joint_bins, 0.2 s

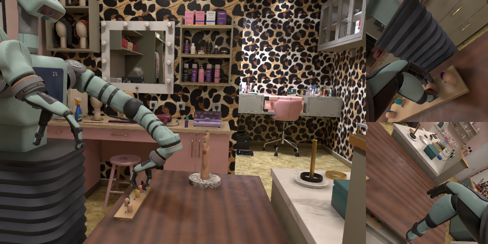R joints 13 147 -33 143 62 -14 84, 324 -367 291, 0 0 -100, 100 0 0, 81, tips 13 -10 103, 18 89 104, 3 90 105. L joints 64 19 -73 56 141 -112 -84, 399 50 32, -7 -2 -100, 96 25 -7, 17, tips 13 -21 105, 20 -52 105, 5 -50 105. Torso joints 312. Base. Camera 669 -958 443, -11 98 -15, 99 12 3

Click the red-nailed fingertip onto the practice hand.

128 128 128 128 128 128 128 255 128 128 128 128 128 128 128 128 128 131 135 129 140 132 128 137 0 128 121 127 127 132 127 128 126 127 128 128 128 128
